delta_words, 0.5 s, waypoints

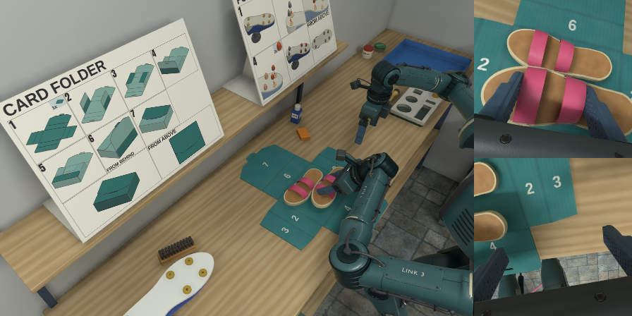R 418 786 908, -3 100 -4, 61 5 79, 110. L 279 870 755, -51 77 39, 61 0 79, 67. Base. Camera 1760, 0 71 71, 100 0 0

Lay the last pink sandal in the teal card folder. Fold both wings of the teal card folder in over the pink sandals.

R right 0 L right 2 down 23 near 3 ccw 2 close 17
